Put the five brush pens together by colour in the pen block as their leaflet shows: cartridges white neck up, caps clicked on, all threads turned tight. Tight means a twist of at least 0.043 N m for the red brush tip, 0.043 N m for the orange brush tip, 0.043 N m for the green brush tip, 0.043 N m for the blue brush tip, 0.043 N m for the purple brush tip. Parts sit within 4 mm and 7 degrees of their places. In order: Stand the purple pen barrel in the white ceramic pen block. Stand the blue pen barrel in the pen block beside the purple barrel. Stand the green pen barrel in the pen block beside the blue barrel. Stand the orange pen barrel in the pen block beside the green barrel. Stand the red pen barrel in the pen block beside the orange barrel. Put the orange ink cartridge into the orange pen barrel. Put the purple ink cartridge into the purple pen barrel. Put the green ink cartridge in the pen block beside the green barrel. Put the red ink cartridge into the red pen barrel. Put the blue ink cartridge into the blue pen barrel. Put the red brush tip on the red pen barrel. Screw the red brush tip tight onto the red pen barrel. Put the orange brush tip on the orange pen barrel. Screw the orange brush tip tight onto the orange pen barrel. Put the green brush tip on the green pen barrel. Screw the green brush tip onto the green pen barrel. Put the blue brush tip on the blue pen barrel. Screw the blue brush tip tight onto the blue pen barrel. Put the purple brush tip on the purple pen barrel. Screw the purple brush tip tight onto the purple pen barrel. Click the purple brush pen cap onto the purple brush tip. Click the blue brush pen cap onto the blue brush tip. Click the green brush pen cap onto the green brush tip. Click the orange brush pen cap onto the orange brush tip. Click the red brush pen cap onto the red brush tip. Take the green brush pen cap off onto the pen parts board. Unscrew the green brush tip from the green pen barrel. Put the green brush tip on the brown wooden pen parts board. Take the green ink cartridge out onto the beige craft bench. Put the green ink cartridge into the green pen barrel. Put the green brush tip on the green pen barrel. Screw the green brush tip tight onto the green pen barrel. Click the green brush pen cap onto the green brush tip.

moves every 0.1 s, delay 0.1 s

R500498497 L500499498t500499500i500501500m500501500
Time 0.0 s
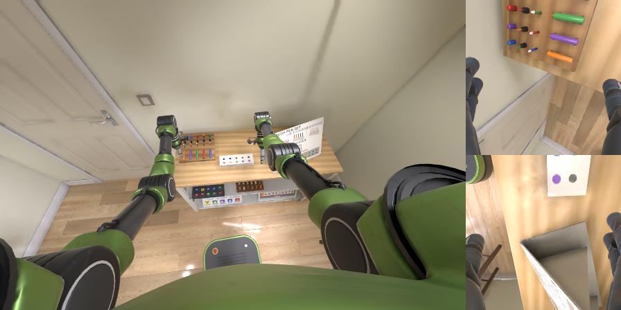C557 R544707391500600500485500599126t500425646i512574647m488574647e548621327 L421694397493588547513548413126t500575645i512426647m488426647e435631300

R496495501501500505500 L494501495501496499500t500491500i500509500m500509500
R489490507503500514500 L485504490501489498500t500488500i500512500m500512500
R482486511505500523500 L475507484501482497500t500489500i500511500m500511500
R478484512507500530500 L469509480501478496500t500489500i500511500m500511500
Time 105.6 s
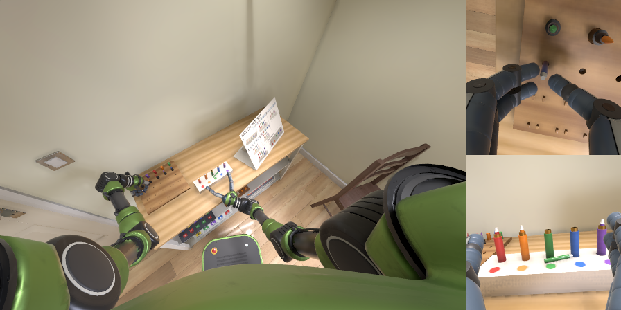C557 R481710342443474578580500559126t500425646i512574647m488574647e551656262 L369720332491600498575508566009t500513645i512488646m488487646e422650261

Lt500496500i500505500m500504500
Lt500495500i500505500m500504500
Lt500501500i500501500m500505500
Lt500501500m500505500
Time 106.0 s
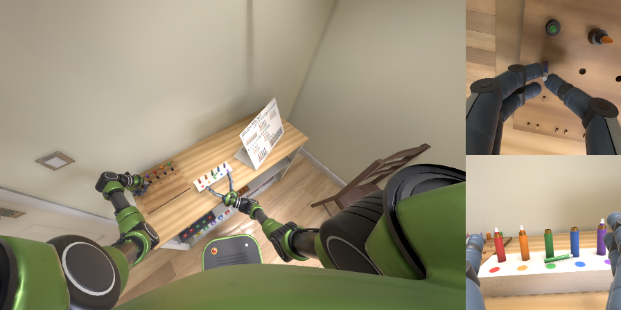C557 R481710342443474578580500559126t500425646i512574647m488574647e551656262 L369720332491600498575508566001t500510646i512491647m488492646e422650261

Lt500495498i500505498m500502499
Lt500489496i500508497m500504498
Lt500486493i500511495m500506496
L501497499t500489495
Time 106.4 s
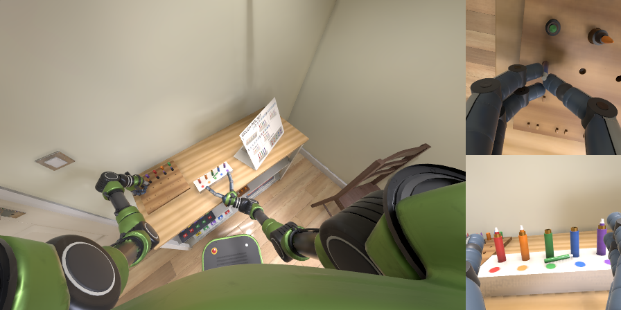C557 R481710342443474578580500559126t500425646i512574647m488574647e551656262 L369720332491600498575508566000t500507645i512492647m488496645e422650261

L501491499t500490495i500513494
L502483500t500491496
L507473501500501500500
L515467504500502500500
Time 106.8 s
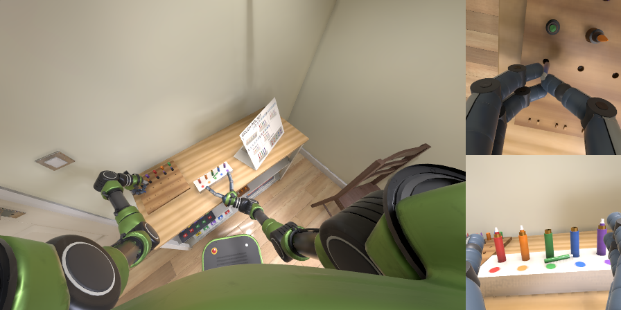C557 R481710342443474578580500559126t500425646i512574647m488574647e551656262 L369718332491600498575508566000t500506644i512492647m488498644e422650261

L531468509500505500500
L546472513500509500500
L558478516500514500500
L563482518500517500500
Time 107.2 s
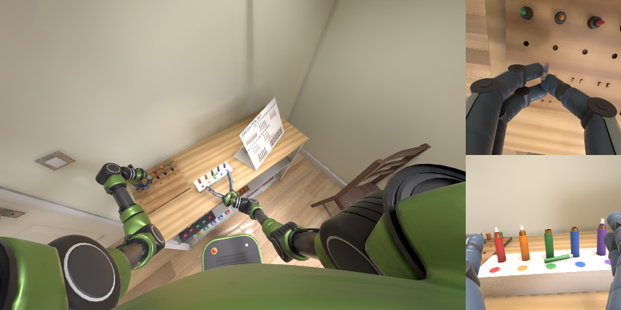C557 R481710342443474578580500559126t500425646i512574647m488574647e551656262 L381706336490600499580508559000t500506644i512492647m488498644e427652260

L566485519500521500500
L567487519501523500500
L568488519501525500500
L568490519501526500500
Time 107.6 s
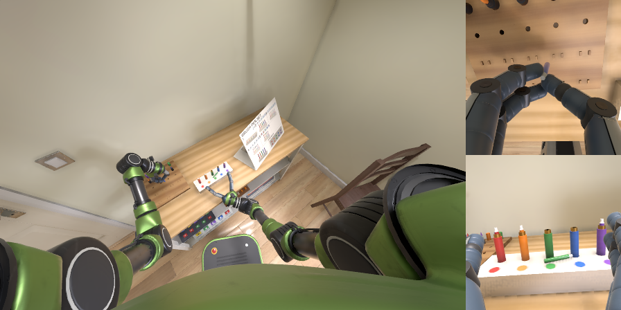C557 R481710342443474578580500559126t500425646i512574647m488574647e551656262 L405701343490599502593509536000t500506644i512492647m488498644e433653259

L568490520500527500500
L567491520500528500500
L567491520500528500500
L567491520501527500500
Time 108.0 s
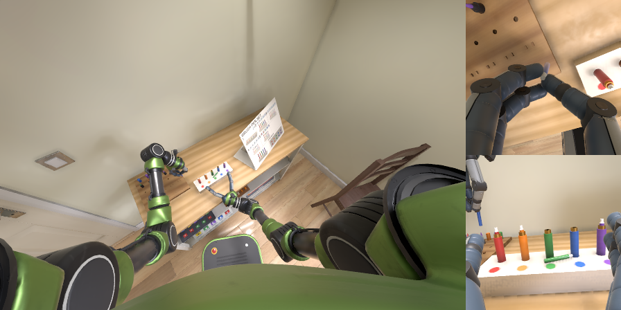C557 R481710342443474578580500559126t500425646i512574647m488574647e551656262 L430697351490599506599510503000t500506644i512492647m488498644e438653263

L568491520501526500500
L567492519500524500500
L565494518500522500500t500491497i500514494
L562496517500519499500
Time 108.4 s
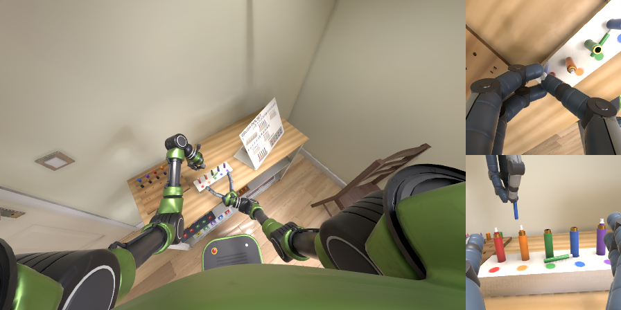C557 R481710342443474578580500559126t500425646i512574647m488574647e551656262 L451695357491599509596511475000t500506644i512492647m488498644e443650271

L555499516501515499500
L546503513501511499500
L535507510500507500500
L525509506500505500500
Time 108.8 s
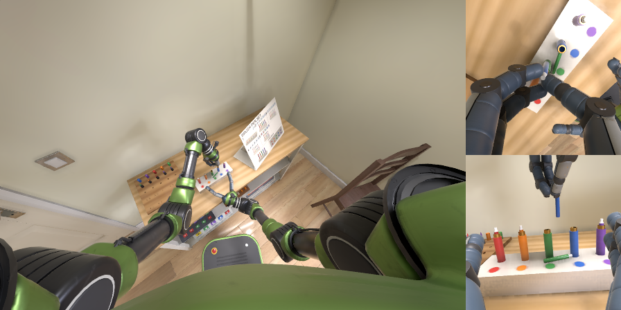C557 R481710342443474578580500559126t500425646i512574647m488574647e550656261 L473695364493599511588511454000t500506645i512492647m488498644e450646279

L514506503
hold
L501500500
hold
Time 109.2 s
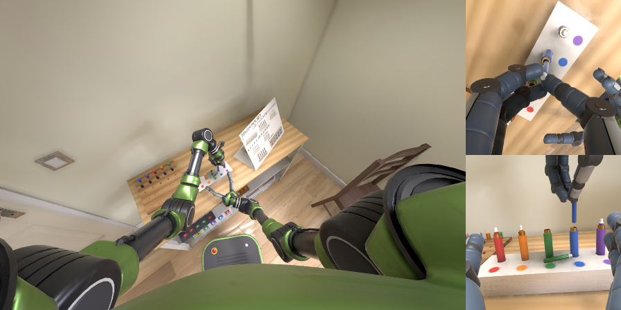C557 R481710342443474578580500559126t500425646i512574647m488574647e550656261 L478697365494599511587511452000t500506645i512492647m488498644e452645282

hold
L499501499
L498503499
L498504499
L499504499
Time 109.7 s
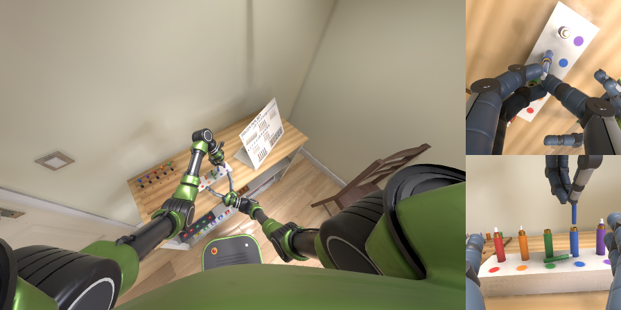C557 R481710342443474578580500559126t500425646i512574647m488574647e550656262 L478698365494599511587511452000t500506645i512492647m488498644e452645282

L500503499
L500502499
L500502499t500492496i500515493
L500502499
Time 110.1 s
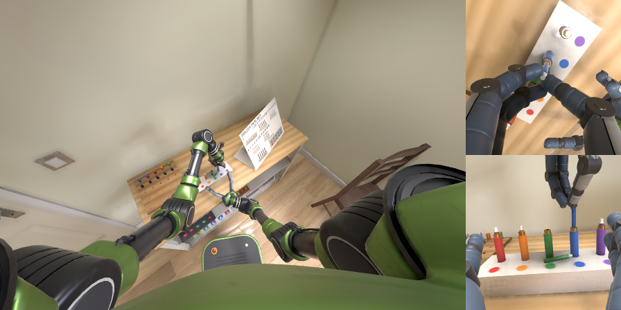C557 R481710342443474578580500559126t500425646i512574647m488574647e550656262 L478699365494599511587511452000t500506645i512492647m488498644e452645282

hold
hold
hold
L499504498501500499500
L499508498502500499500
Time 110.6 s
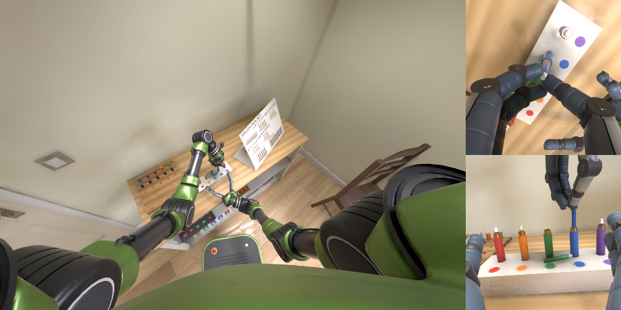C557 R481710342443474578580500559126t500425646i512574647m488574647e550656262 L478700365494599511587511452000t500507645i512492647m488498644e452645282

L499512498502500498500
L499514498502500499500
L499515498502500499500
L500513498
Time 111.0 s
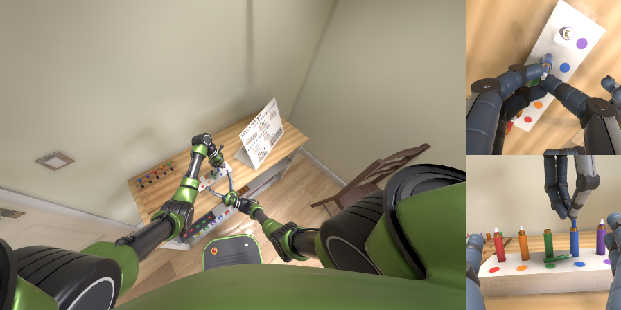C557 R481710342443474578580500559126t500425646i512574647m488574647e550656262 L478704365495599513587510452000t500507645i512492647m488498644e451646281

L500510499
L500506499t500494498i500512495m500503499
Lt500498499i500504498m500501499
Lt500501500i500499500m500499500
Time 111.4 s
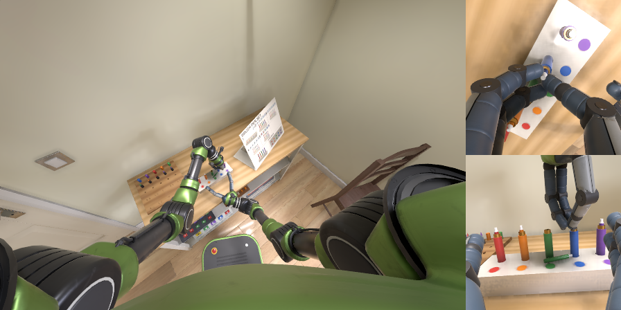C557 R481710342443474578580500559126t500425646i512574647m488574647e550656262 L478708365496599514587511452000t500507645i512492647m488498644e451646280

L500500499t500502500i500498500m500498500
Lt500503500i500497500m500496500
Lt500504499i500496499m500495500
Lt500510500i500492499m500489501
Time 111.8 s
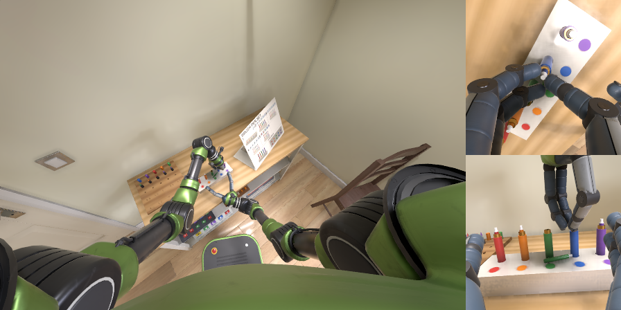C557 R481710342443474578580500559126t500425646i512574647m488574647e550656262 L478709365496599514587511452001t500510645i512489647m488495644e451646280

Lm500489502
Lt500506501i500496500m500491502
hold
R498500499t500504500i500496500m500496500 L500497499t500503500i500497500m500495501
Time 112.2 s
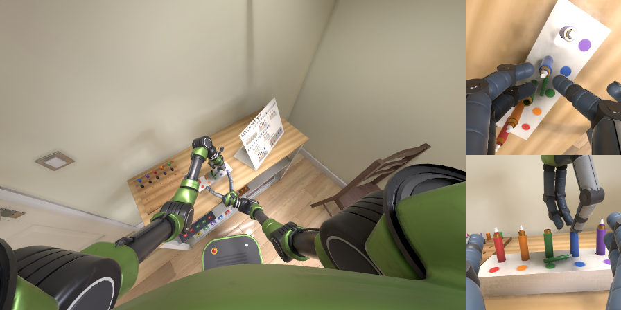C557 R481710342443474578580500559126t500425646i512574647m488574647e550656262 L478709365496599514587511452018t500519645i512482646m488484646e451646280

R491502497498501499500t500512500i500488500m500488500 L499489499
R481504496495502497500t500512500 L495481498500499500500t500502500i500498500
R470507494491503493500t500511499i500489499m500489499 L482479497500496500500
R462509493486503490500t500511500i500489500m500489500 L467483496500491499500
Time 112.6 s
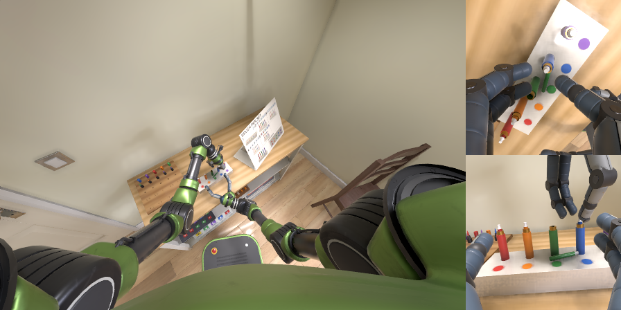C557 R477711342443478580581501558108t500437646i512562647m488562647e550656261 L476704365496599514587511453024t500521645i512480646m488480646e451646280

R458511492484504489500t500511500i500489500m500489500 L452491495499484499500
R458510492483504489500t500512500i500488500m500488500 L442497495499477499500
R463509493486503491500t500511500i500489500m500489500 L437501495498470499500
R471508494490502493500t500511500i500488500m500488500 L436503494498466499500
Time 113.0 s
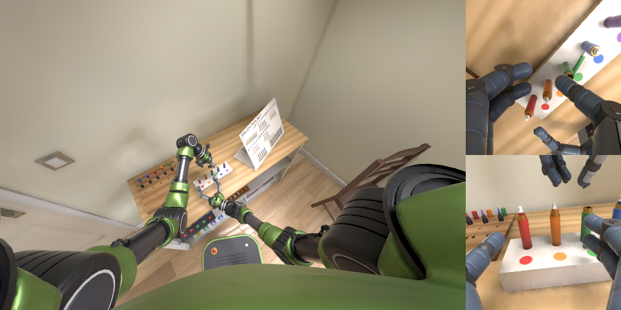C557 R462715340446502584584501554081t500451646i512548647m488548647e551656257 L459701364494599512596509473024t500521645i512480646m488480646e446648276

R482505496t500512500i500488500m500488500 L439504495498464499500
Rt500512500i500488500m500488500 L442504495498463499500
Rt500512500i500488500m500488500 L445504495499463499500
Rt500512500i500488500m500488500 L447505495499463499500
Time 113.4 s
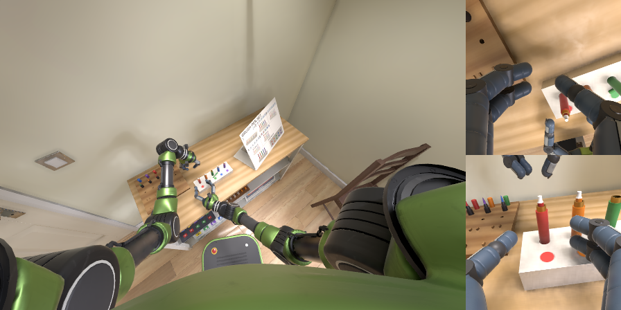C557 R456717339448509585585500552056t500463646i512536647m488536647e550656258 L439703362492599507599507512024t500521645i512480646m488480646e440650271

Rt500513500i500488500m500488500 L447505495499463499500
Rt500504499i500497499m500497499 L446505495498463499500
Rt500512496i500490497m500490497 L445506495498463500500
Rt500503499i500498499m500498499 L443507495498463500500
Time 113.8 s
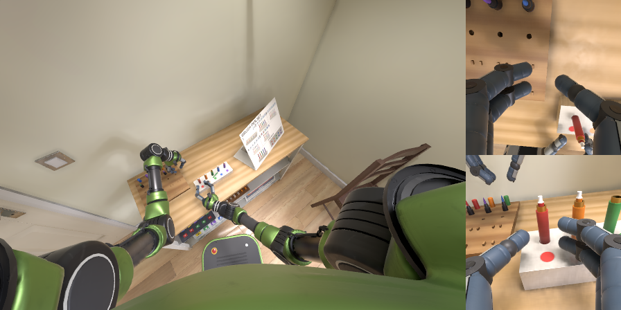C557 R456717339447509585585500553030t500476645i512524646m488524646e550656258 L417705361493600500579506560024t500521645i512480646m488480646e435651268

Rt500511497i500492498m500492498 L441507495499463500500
Rt500498502i500500502m500500502 L439508495499465499500
Rt500503499i500497500m500497500 L442509495499470499500
Rt500511496i500491498m500491498 L448511495499476500500
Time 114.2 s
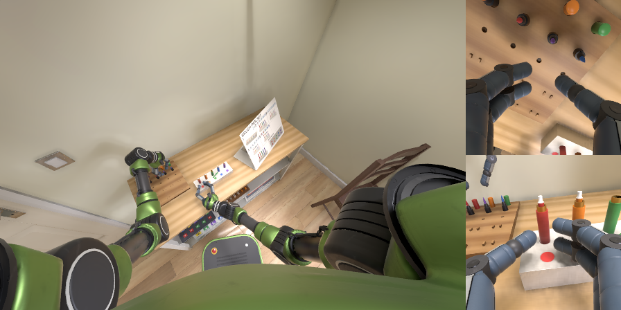C557 R456717339447509585585500553018t500483644i512518646m488518646e550656258 L395708359496600495545507589024t500521645i512480646m488480646e430650269

Rt500497502i500501501m500501501 L462515496499483500500
Rt500493503 L476518497499489501500
L489514498500494501500
hold
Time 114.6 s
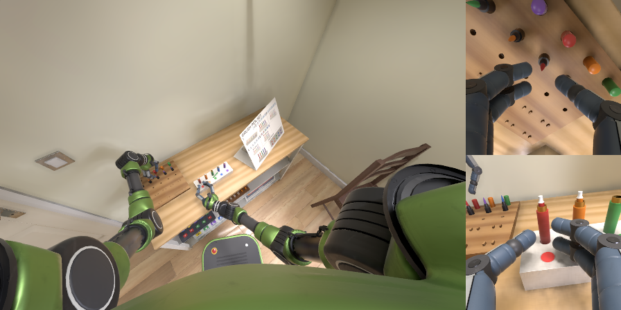C557 R456717339447509585585500553019t500482645i512518646m488518646e551656258 L382714358498600492525508596024t500521645i512480646m488480646e424647272

Ri500501500m500501500
hold
hold
hold
hold
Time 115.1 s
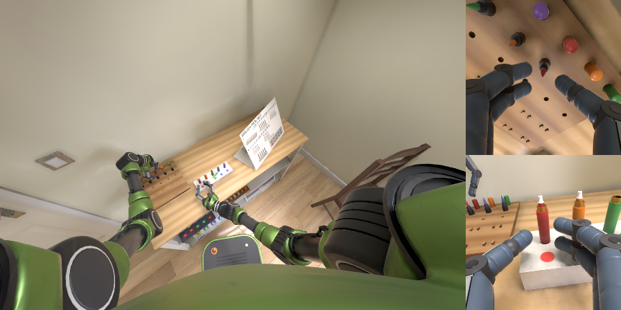C557 R456717339447509585585500553023t500480646i512519647m488519647e550656258 L381715358498600493524507597024t500521645i512480646m488480646e424647272

hold
L502498500
hold
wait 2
R498500505499500499500 L501509499
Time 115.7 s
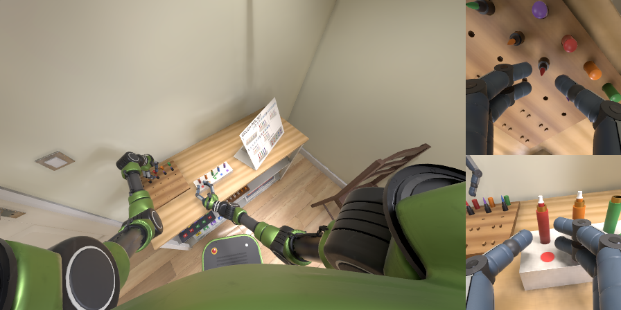C557 R456717339447509585585500553023t500480646i512519647m488519647e550656258 L381715358498600493524507597024t500521645i512480646m488480646e424647272

R494500510498500499500 L502518499
R492500514 L502524499
R492501513 L501524500500500500500
R493501511 L501519499
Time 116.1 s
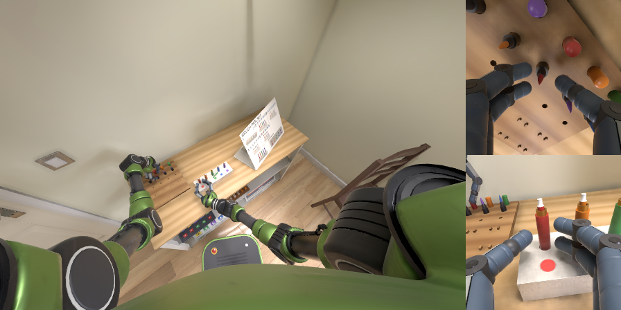C557 R454718343448511584585500553023t500480646i512519647m488519647e548656260 L382722358498600493524508597024t500521645i512480646m488480646e424647273

R495500507 L501513499
R498499504 L501506499
hold
hold
